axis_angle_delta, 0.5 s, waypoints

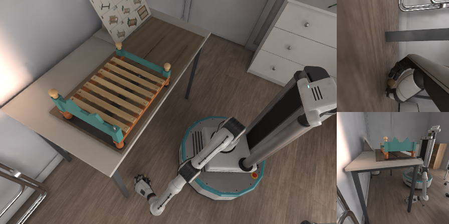R 586 159 24, -10 -78 -62, 96 -24 13, 37, tips 21 37 177, 34 95 178, 9 96 178, -14 57 94, -30 55 85. Base. Camera 519 536 1617, -6 -54 -84, -100 0 8

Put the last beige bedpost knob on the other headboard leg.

position: 0.1 -0.1 -0.1; rotation: -0.50 0.28 -0.82 1.8; gripper: 3.7; thumb: 0.0 0.0 0.0; index: 0.0 0.0 0.0; middle: 0.0 0.0 0.0; ring: 0.0 0.1 0.0; little: 0.0 0.0 0.0
